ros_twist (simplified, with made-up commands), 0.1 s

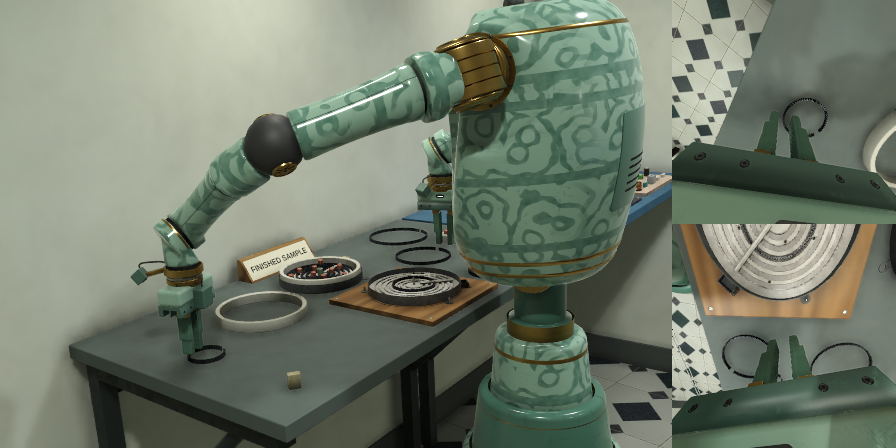R 279 -206 92, 0 -1 -100, 100 9 0, 17. L 517 412 38, 1 0 -100, 15 -99 0, 16. Base. Camera -381 1354 551, 51 -83 -23, -86 -51 -7

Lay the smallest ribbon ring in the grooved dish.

right_twist: {linear: {x: -0.083, y: -0.197, z: 0.005}, angular: {x: 0.02, y: -0.02, z: 0.71}}
right_gripper: {position: 0.017}
left_twist: {linear: {x: 0.000, y: 0.000, z: 0.000}, angular: {x: 0.00, y: 0.00, z: 0.00}}
left_gripper: {position: 0.016}
cmd_vel: {linear: {x: 0.000, y: 0.000}, angular: {z: 0.00}}
